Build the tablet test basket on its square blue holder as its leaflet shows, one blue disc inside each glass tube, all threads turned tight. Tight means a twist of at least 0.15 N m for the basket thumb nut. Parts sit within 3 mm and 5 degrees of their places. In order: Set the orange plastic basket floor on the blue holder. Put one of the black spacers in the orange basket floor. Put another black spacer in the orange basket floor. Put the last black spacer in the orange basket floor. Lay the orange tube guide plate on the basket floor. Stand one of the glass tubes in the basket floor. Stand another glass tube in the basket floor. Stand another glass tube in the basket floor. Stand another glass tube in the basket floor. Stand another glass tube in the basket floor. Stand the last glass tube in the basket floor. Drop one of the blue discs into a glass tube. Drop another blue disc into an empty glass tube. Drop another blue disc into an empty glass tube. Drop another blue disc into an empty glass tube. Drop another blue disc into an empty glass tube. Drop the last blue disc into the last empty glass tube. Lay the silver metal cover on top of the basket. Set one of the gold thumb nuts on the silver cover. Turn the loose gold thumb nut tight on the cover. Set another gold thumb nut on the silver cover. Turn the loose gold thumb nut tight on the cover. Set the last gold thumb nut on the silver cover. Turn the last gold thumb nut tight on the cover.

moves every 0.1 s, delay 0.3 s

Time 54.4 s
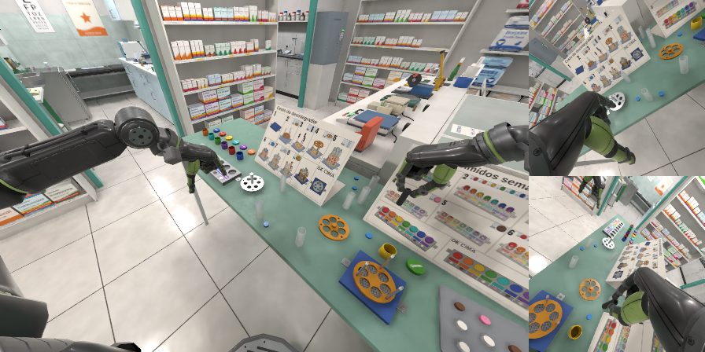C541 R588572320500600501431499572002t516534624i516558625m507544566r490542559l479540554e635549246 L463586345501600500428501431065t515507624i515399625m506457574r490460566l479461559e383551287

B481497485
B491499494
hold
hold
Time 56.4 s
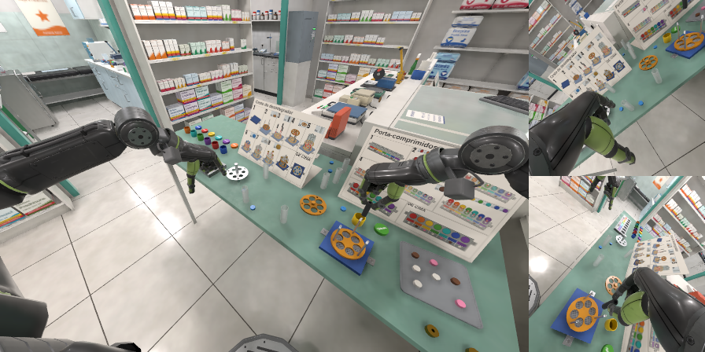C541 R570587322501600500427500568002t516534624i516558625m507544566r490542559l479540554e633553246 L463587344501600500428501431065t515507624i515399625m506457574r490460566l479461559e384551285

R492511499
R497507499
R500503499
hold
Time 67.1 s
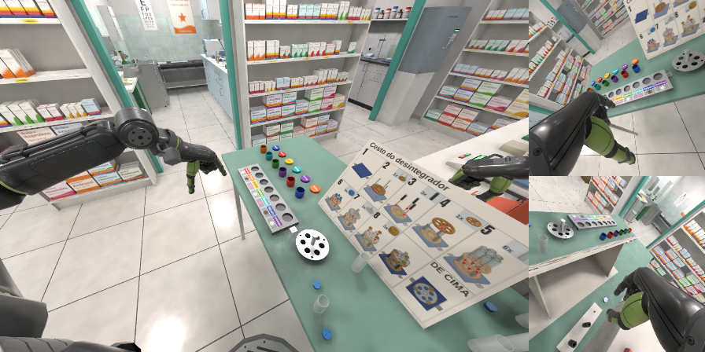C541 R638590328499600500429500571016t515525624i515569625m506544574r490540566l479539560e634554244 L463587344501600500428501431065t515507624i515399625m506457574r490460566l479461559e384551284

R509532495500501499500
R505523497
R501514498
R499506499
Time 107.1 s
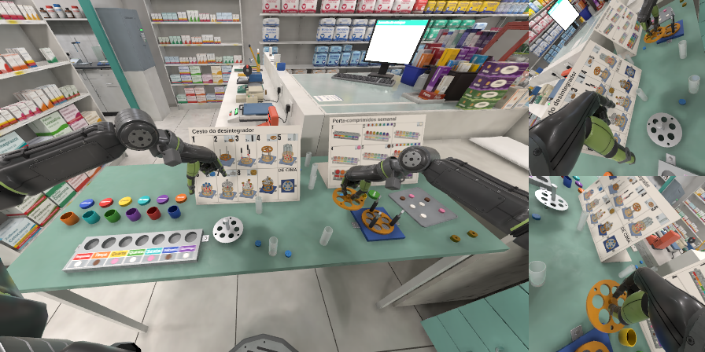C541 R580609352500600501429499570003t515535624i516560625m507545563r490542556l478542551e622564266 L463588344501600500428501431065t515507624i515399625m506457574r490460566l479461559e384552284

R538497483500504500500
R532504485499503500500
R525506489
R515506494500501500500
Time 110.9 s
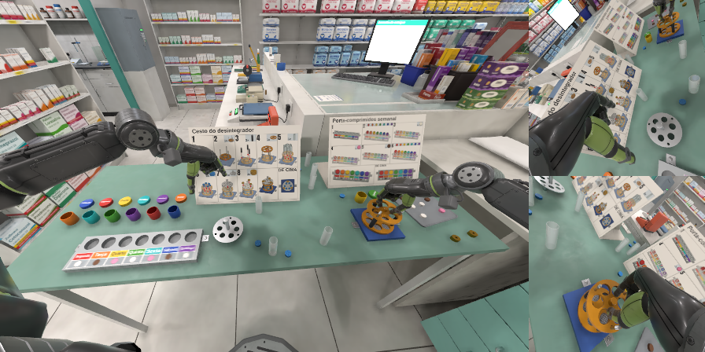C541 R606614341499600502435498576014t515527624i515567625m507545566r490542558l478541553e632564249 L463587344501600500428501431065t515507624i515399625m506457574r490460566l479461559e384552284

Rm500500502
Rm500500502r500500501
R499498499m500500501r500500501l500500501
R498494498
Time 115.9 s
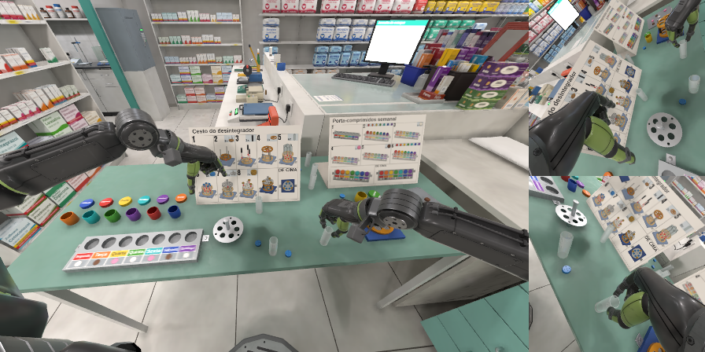C541 R554618324500600500444500583011t515529624i516564625m507544569r490540561l479539555e628566257 L463587344501600500428501431065t515507624i515399625m506457574r490460566l479461559e384552284

R513476505
R523470510m500500497l500501498
R532469515e507483490
R537471518m500501498r500501499l500501499
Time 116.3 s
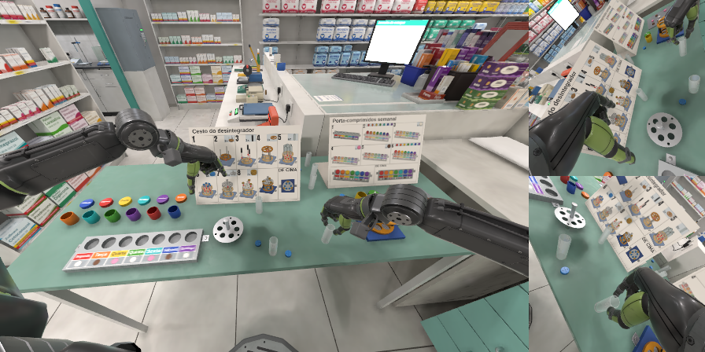C541 R555614324500600500444500583011t515529624i516564625m507544565r490540558l479539553e629565256 L463587344501600500428501431065t515507624i515399625m506457574r490460566l479461559e384552284

R540473520
R541476520
R542479520r499502499l500501499
R542481521
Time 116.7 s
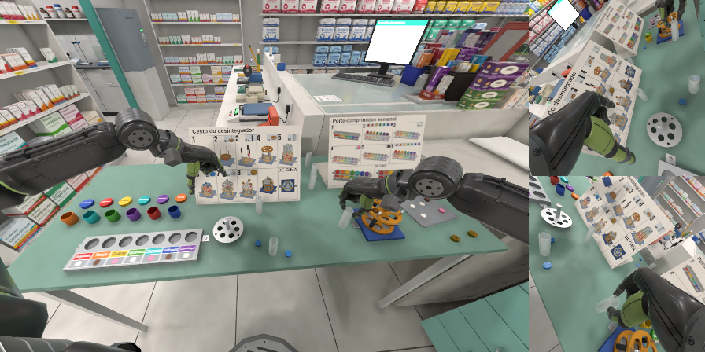C541 R569602331500600500444500583011t515529624i515564625m507544563r490541557l478541551e631559253 L463587344501600500428501431065t515507624i515399625m506457574r490460566l479461559e384552284

R541485520
R539489519
R534495515
R526499511
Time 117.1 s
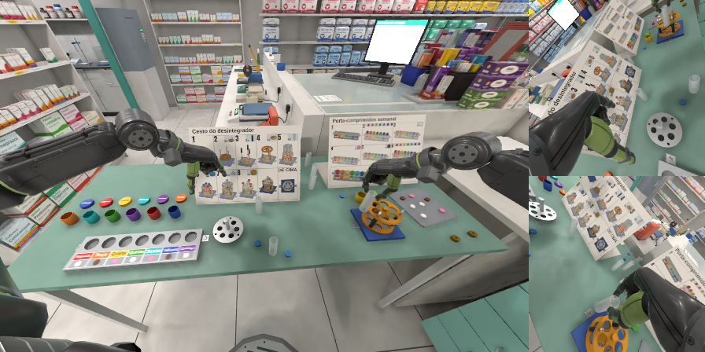C541 R587593340500600500444500583011t515529624i515564625m507545562r490543556l478542551e631557252 L463587344501600500428501431065t515507624i515399625m506457574r490460566l479461559e384552284

R516503507
R508505503
R502504500
R500501499501500500500
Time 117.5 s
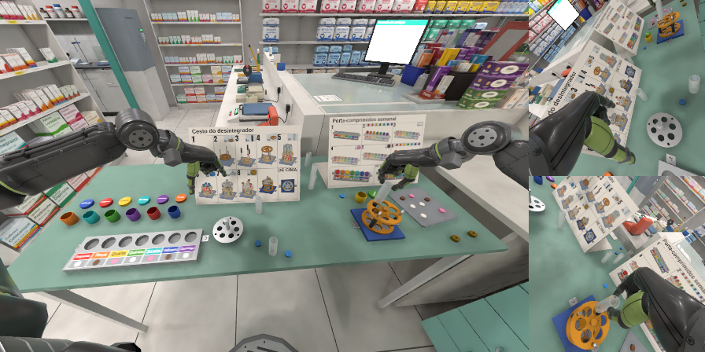C541 R601592346500600500444500583011t515529624i515564625m507545562r490543556l478542550e630557255 L463588344501600500428501431065t515507624i515399625m506457574r490460566l479461559e384552284

hold
hold
R499500499
R499502499
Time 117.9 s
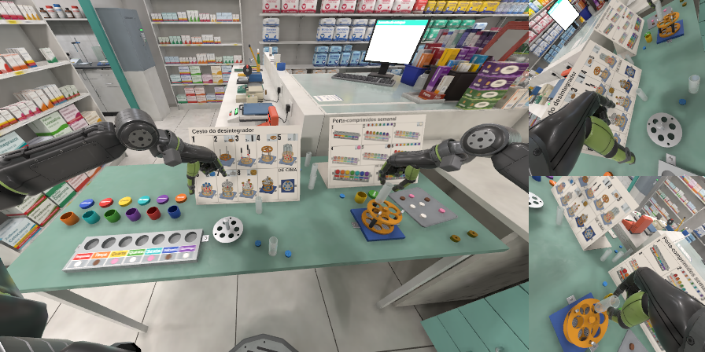C541 R602593347500600501444499583011t515529624i515564625m507545562r490543556l478542550e630557255 L463587344501600500428501431065t515507624i515399625m506457574r490460566l479461559e384552284

R499505499e500499501
R499507499
R500506499
R500505499
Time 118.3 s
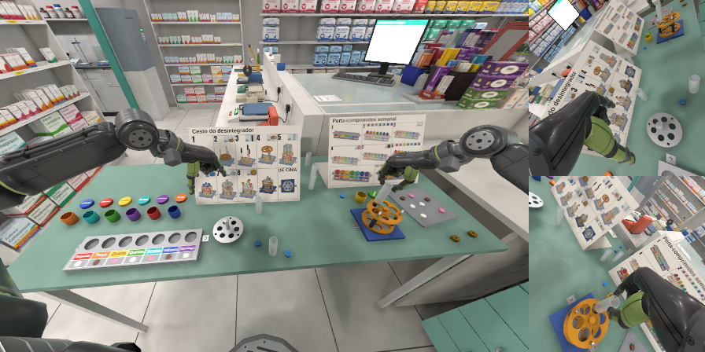C541 R602594347500600501444499583011t515529624i515564625m507545562r490543556l478542550e630558255 L463587344501600500428501431065t515507624i515399625m506457574r490460566l479461559e384552284

hold
hold
hold
R499499499499500500500
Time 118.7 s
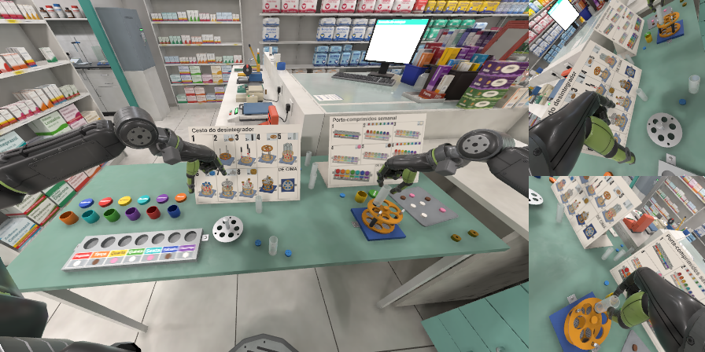C541 R602597347500600501444499583011t515529624i515564625m507545562r490543556l478542550e630557255 L463586344501600500428501431065t515507624i515399625m506457574r490460566l479461559e384551284

R499500499
R500502499499500501500
R500504499
R500504499500500500500
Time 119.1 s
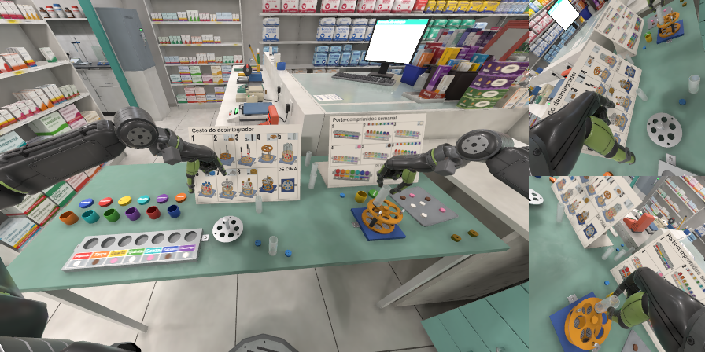C541 R601597347500600500444500583011t515529624i515564625m507545562r490543556l478542550e630557255 L463587344501600500428501431065t515507624i515399625m506457574r490460566l479461559e384551284

R499504499
R500505499
R500505498
R500505498
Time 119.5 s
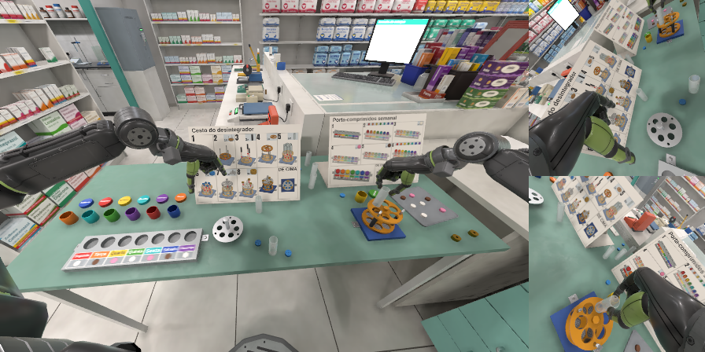C541 R601599347499600499444500583011t515529624i515564625m507545562r490543556l478542550e629558255 L463587344501600500428501431065t515507624i515399625m506457574r490460566l479461559e384551284

R500505499
R500504499
R499504499
R499505499
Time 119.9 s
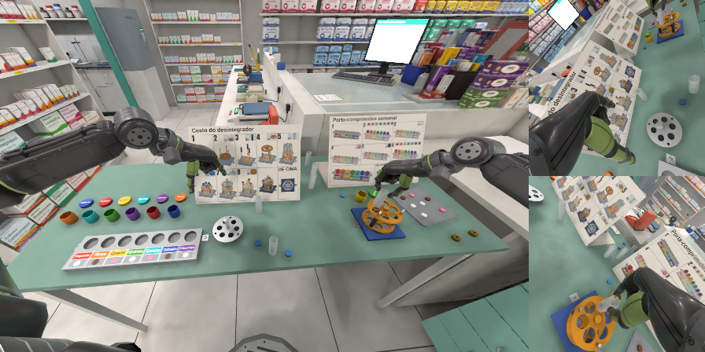C541 R602601347499600499444500583011t515529624i515564625m507545562r490543556l478542550e630559255 L463587344501600500428501431065t515507624i515399625m506457574r490460566l479461559e384551284

R500505499
R500504499
R500504499
R499505499
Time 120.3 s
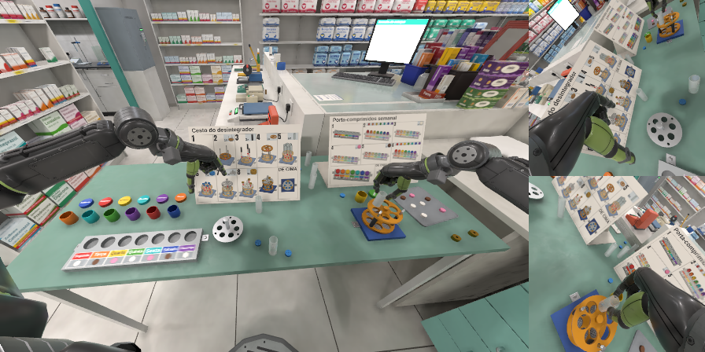C541 R601604347499600499444500583011t515529624i515564625m507545562r490543556l478542550e630560255 L463587344501600500428501431065t515507624i515399625m506457574r490460566l479461559e384551284

R499505499
R499504498
R500504498
R500505499
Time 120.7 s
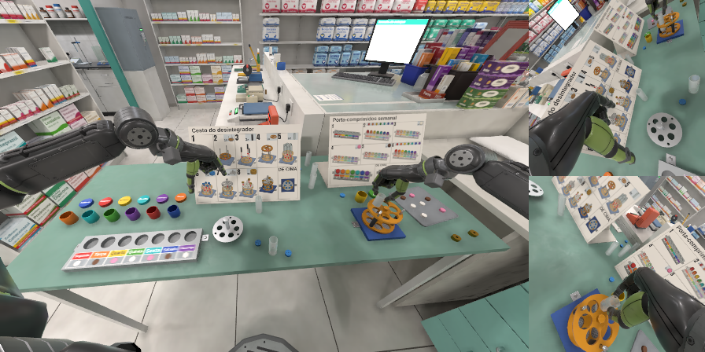C541 R601606347499600499444500583011t515529624i515564625m507545562r490543556l478542550e629561255 L463587344501600500428501431065t515507624i515399625m506457574r490460566l479461559e384551284

R500505499
R500504499
R500504499t500505499i501494499
Rt500501500i500499500
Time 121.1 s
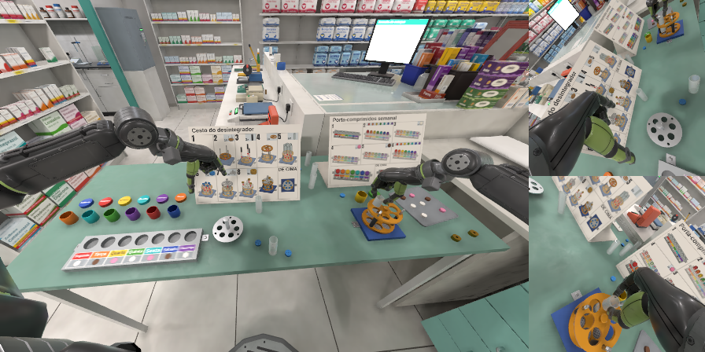C541 R601609347499600499444500583011t515529624i515564625m507545562r490543556l478542550e629562255 L463587344501600500428501431065t515507624i515399625m506457574r490460566l479461559e384551284

Rt500498500i500501500
Rt500496500i500503500
Ri500503500
Rm500500501
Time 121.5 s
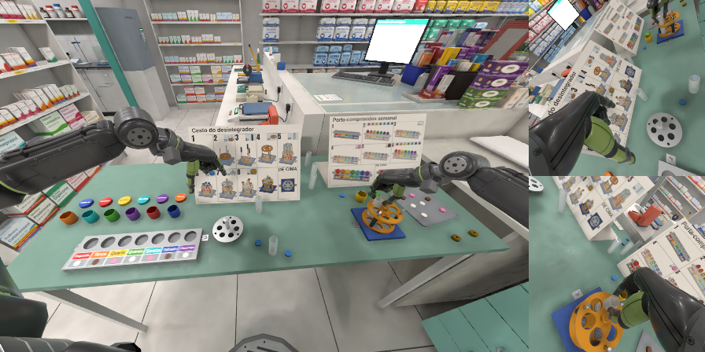C541 R601611347499600499444500583012t515528624i515565626m507545562r490543556l478542550e629563255 L463587344501600500428501431065t515507624i515399625m506457574r490460566l479461559e384551284

Ri500502500m500499505r500499502l500499501
Rm500498507r500498506l501498505
Rm500498508r500498504l500499504
Rm500500506r500499507l501499506
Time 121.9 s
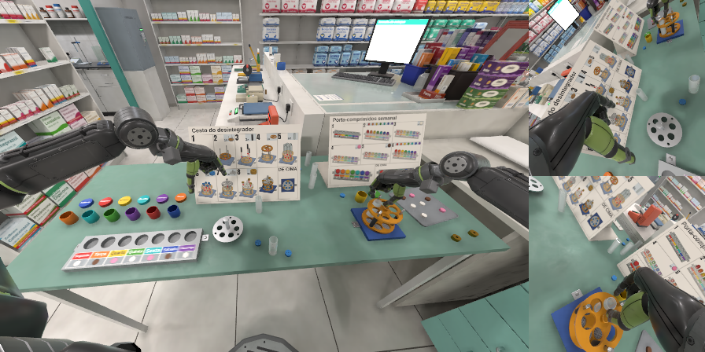C541 R601610347499600499444500583017t515525624i515568626m507545563r490543556l478542550e629563255 L463587344501600500428501431065t515507624i515399625m506457574r490460566l479461559e384551284

Rt500499500r500499505
Rr500499505l501499504
Rm500500502r500500502l500500502
R499497499
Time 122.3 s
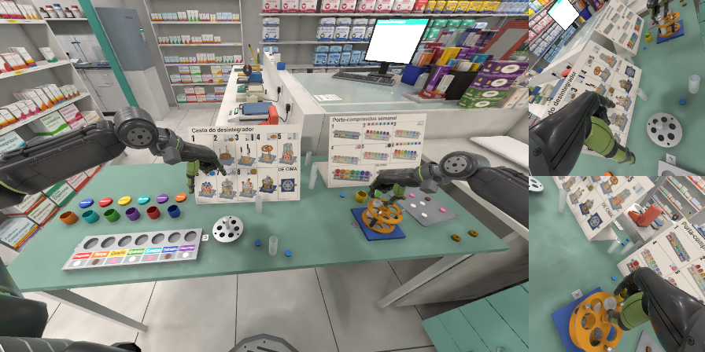C541 R601610347499600499444500583017t515524624i515570626m507543572r490541563l478540556e629563255 L463587344501600500428501431065t515507624i515399625m506457574r490460566l479461559e384551284

R498491498
R492486496
R480485492
R468487487t500495500i499506500e502490497
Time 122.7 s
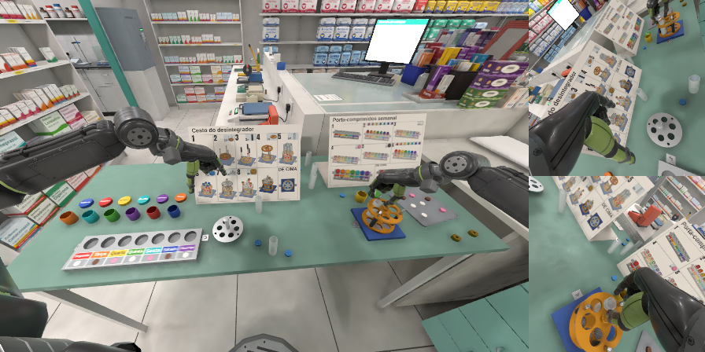C541 R601610347499600499444500583018t515524624i515570626m507543574r490540566l478539559e629563255 L463587344501600500428501431065t515507624i515399625m506457574r490460566l479461559e384551284

R461492484e501492499
R457497483
R453500482500500500500i500501500
R449498481
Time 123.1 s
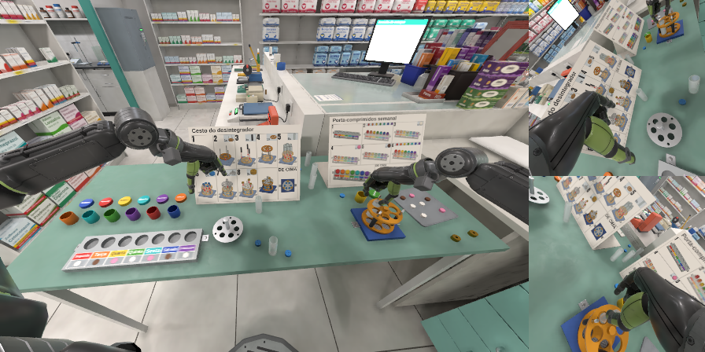C541 R591605344499600499444500583021t515521624i515572626m507543574r490540566l478539559e630561254 L463587344501600500428501431065t515507624i515399625m506457574r490460566l479461559e384552284

R449497481
R450497480
R449498480
R449500480e487499522
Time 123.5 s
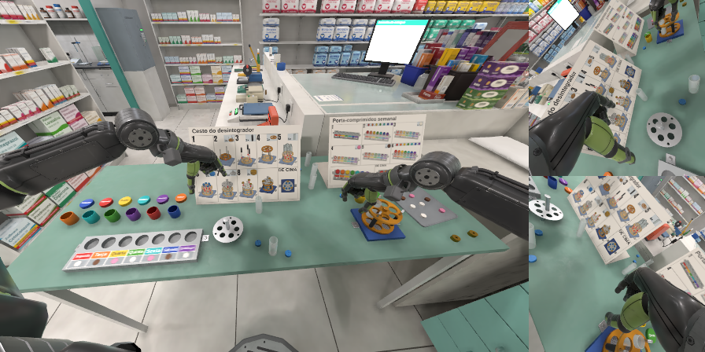C541 R571605336500600500444500583025t515519624i515575626m507543574r490540566l478539559e630560255 L463587344501600500428501431065t515507624i515399625m506457574r490460566l479461559e384552284

R449501480e484498525
R450501481501500500500
R450502481
R450502480
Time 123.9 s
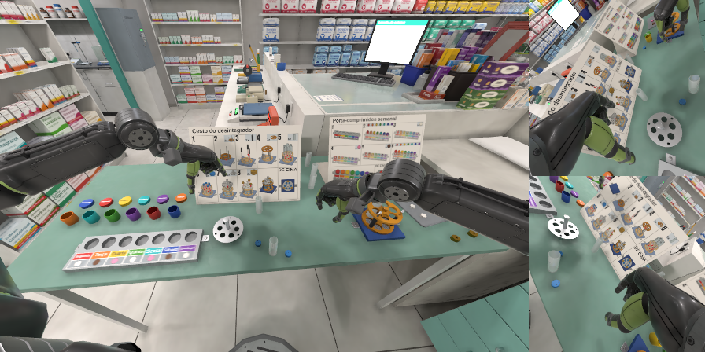C541 R549605328500600500444500583025t515519624i515575626m507543574r490540566l478539559e626560262 L463587344501600500428501431065t515507624i515399625m506457574r490460566l479461559e384552284

R452501481
R457501483
R463503485
R473506488
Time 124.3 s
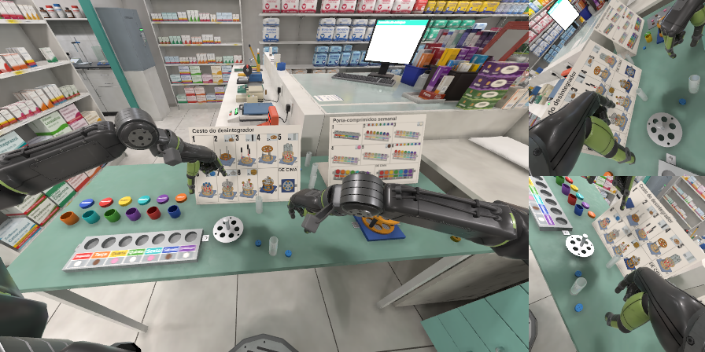C541 R527606321500600500444500583025t515519624i515575626m507543574r490540566l478539559e616561275 L463587344501600500428501431065t515507624i515399625m506457574r490460566l479461559e384552284

R484509492
R493509495
R499505498
hold
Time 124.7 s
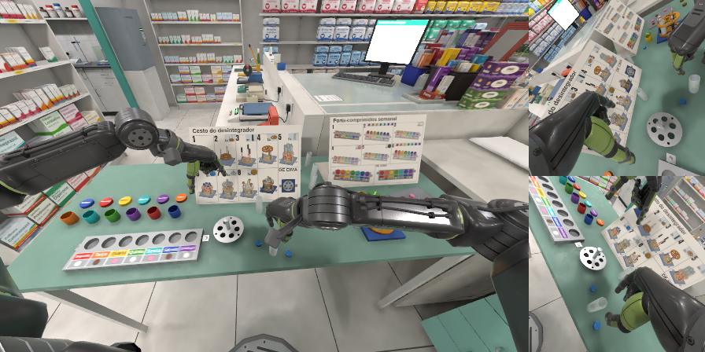C541 R513608315500600500444500583025t515519624i515575626m507543574r490540566l478539559e604563285 L463587344501600500428501431065t515507624i515399625m506457574r490460566l479461559e385552284

hold
hold
hold
hold
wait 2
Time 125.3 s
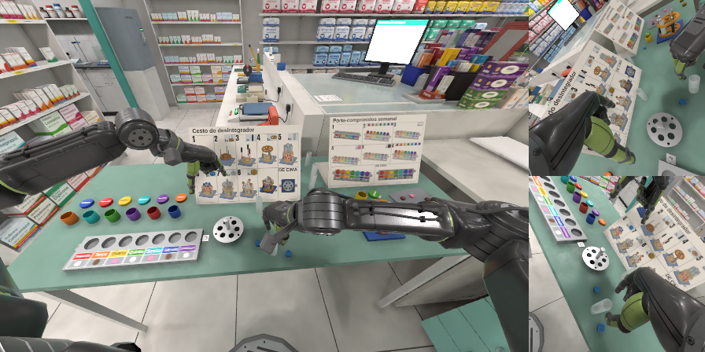C541 R511610315500600500444500583025t515519624i515575626m507543574r490540566l478539559e602565286 L463587344501600500428501431065t515507624i515399625m506457574r490460566l479461559e385552284

R502505499e501500499
R502511498501500499500
R501514498
R500514498
R501511499
R501507499
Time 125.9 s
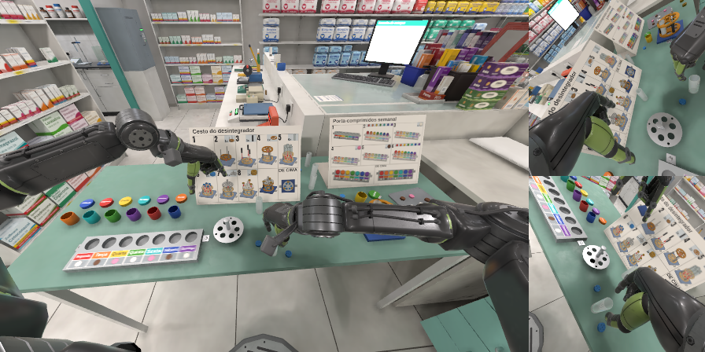C541 R512613315501600501444500583025t515519624i515575626m507543574r490540566l478539559e602566286 L463588344501600500428501431065t515507624i515399625m506457574r490460566l479461559e384552284

R501502499
R501500499
hold
Rt500506501i500493500
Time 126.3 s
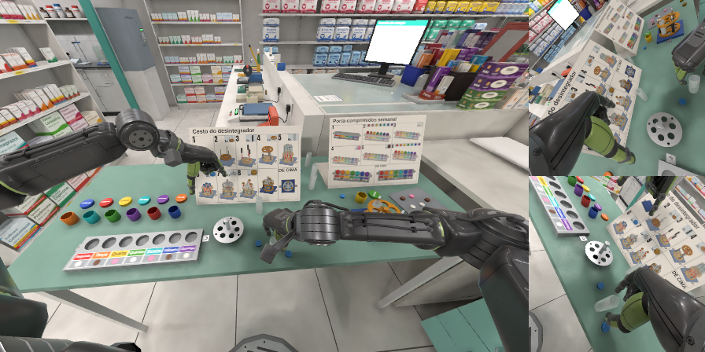C541 R512618315501600501444500583025t515519624i515575626m507543574r490540566l478539559e602570285 L463588344501600500428501431065t515507624i515399625m506457574r490460566l479461559e384552284

Rt500502500i500497499
Rt501506499i501493499m500500498r500500499l501500499
Rt500505500i500495500m499501500r500500501l501500500
Rt500504500i500497500r500500501
Ri500497500m500500501
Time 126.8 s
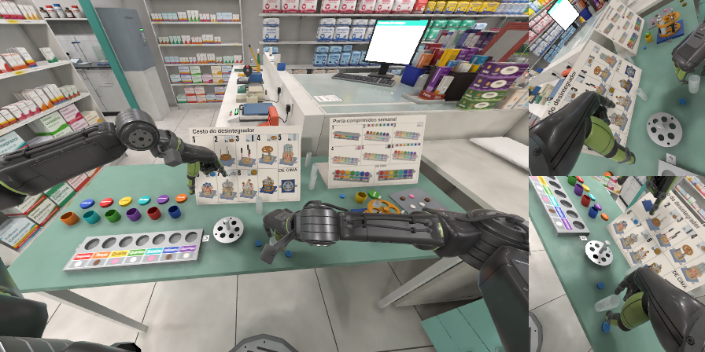C541 R512619315501600501444500583020t515522625i515571625m507543574r490540566l478539559e602570285 L463588344501600500428501431065t515507624i515399625m506457574r490460566l479461559e384552284

Rt500504500i500496500
hold
Rt500502500i500499500r500500499
Rt501505499i501495499m500500498r500500497l500500498
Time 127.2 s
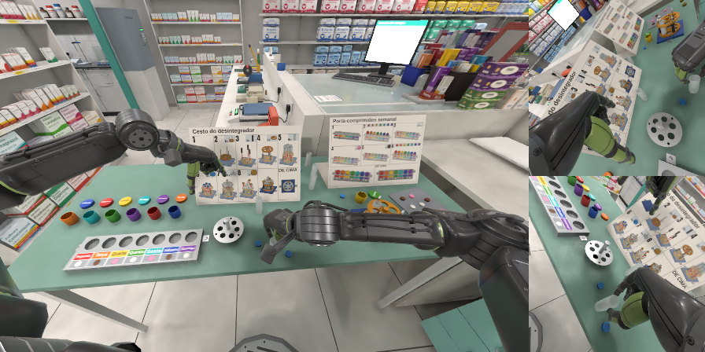C541 R512619315501600501444500583014t515526624i515567625m506544574r490540566l479539559e602570285 L463588344501600500428501431065t515507624i515399625m506457574r490460566l479461559e384552284

Ri501495498m500500497
Rt500507498i500493498m500500497r500500497l500500497
Rm500500497r500500497
Rm500500497r500500497l501500498
Ri501493499m500500497r500500497l501501498
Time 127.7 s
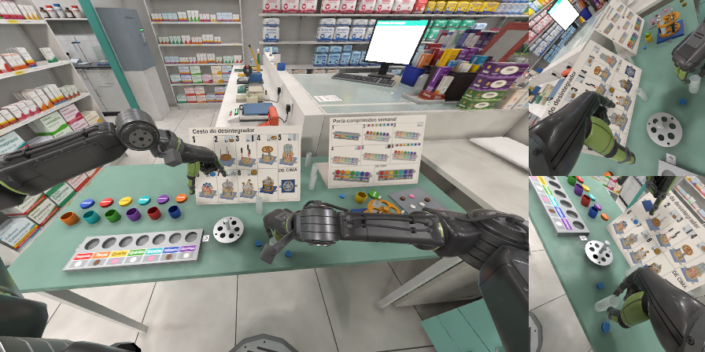C541 R512619315501600501444500583011t515528624i516565625m507543572r490540564l479539558e602570285 L463588344501600500428501431065t515507624i515399625m506457574r490460566l479461559e384552284

R501498499m500500497r500500497l500501498
R502492499m500500497l500501498
R506485501i501492498m500500497r500501498l500501498
R519480505t500507499m500501498
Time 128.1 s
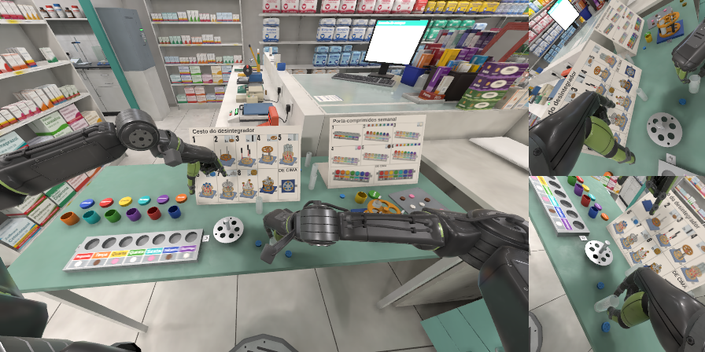C541 R512619315501600501444500583010t515529624i515565625m507543569r490540561l479540555e602570285 L463588344501600500428501431065t515507624i515399625m506457574r490460566l479461559e384552284

R533478509m500501498r500501499
R543480512r500501499
R549484514t501508498l500500499
R551485515r500501499e531486469
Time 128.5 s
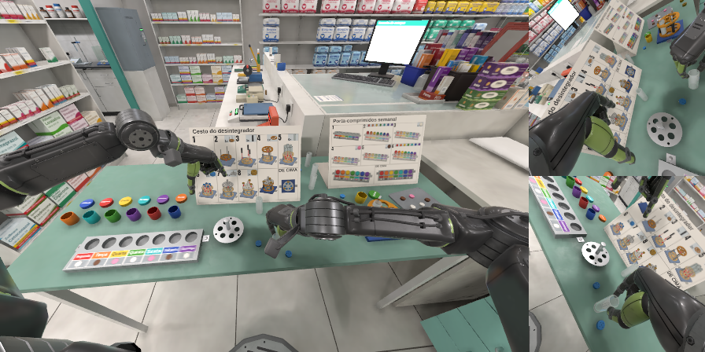C541 R515614316501600501444500583011t515529624i515564625m507544565r490541558l479541553e606567283 L463588344501600500428501431065t515507624i515399625m506457574r490460566l479461559e385552284

R550484515m500500499r500501499e528486469
R550483515t501508498e522489471
R550484515e518492473
R551485515
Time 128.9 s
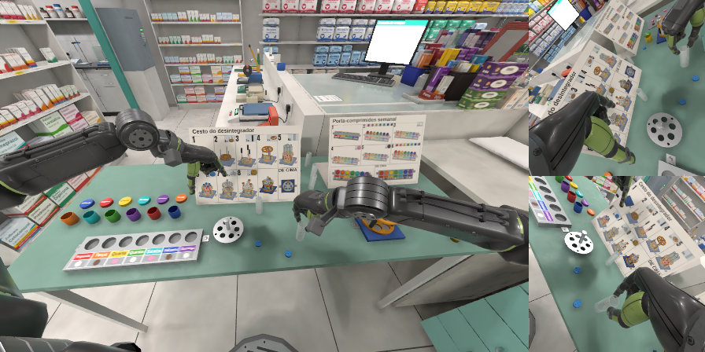C541 R535606322501600501444499583011t515529624i515564625m507545564r490542557l478541552e619560271 L463587344501600500428501431065t515507624i515399625m506457574r490460566l479461559e384552284

R551486515
R551485516
R550485516
R550486516
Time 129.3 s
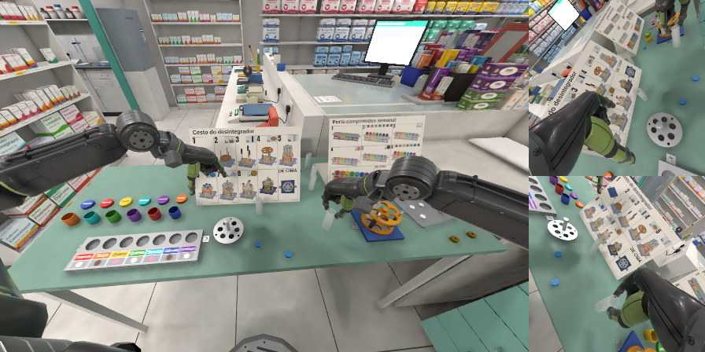C541 R556601329501600501444499583011t515529624i515564625m507544563r490543557l478541551e628558259 L463589344501600500428501431065t515507624i515399625m506457574r490460566l479461559e384552284

R549487514500500500500
R547489511
R541492508
R532498504
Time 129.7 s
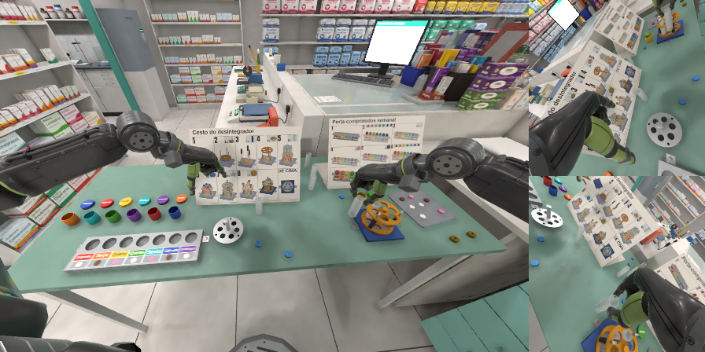C541 R578595336500600501444499583011t515529624i515564625m507544563r490543557l478541551e631556252 L463589344501600500428501431065t515507624i515399625m506457574r490460566l479461559e384552284

R523503502
R513506501
R506506500
R502504499
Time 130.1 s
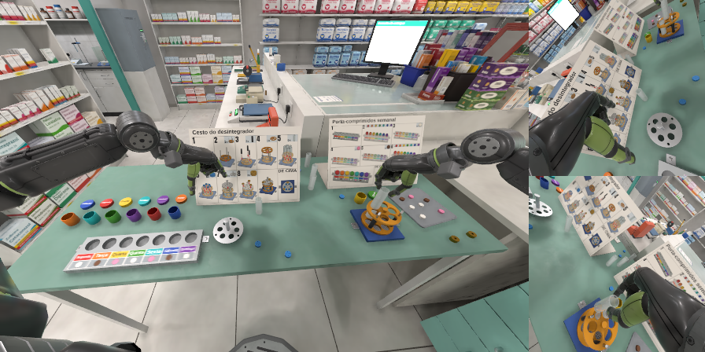C541 R596592340500600501444499583011t515529624i515564625m507544563r490543557l478541551e632557250 L463588344501600500428501431065t515507624i515399625m506457574r490460566l479461559e384552284

hold
hold
R499499499
hold
